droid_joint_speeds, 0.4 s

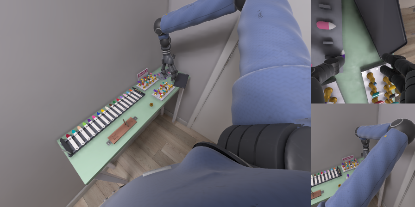R joints 118 42 -135 91 -80 29 -63, 742 -445 45, -28 -6 -96, -94 -20 29, 80, tips 0 -52 176, 15 50 178, -15 50 178. Torso joints 600. Base. Camera 127 -39 571, 58 -27 -77, -42 -91 0

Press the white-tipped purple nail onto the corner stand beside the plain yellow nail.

[-0.01, 0.00, 0.00, 0.00, 0.01, -0.01, 0.00, 0.48, 0.000, 0.000, 0.000, 0.000, 0.000, 0.000, 0.000, 0.000, 0.000, 0.000, 0.000, 0.000, 0.000]
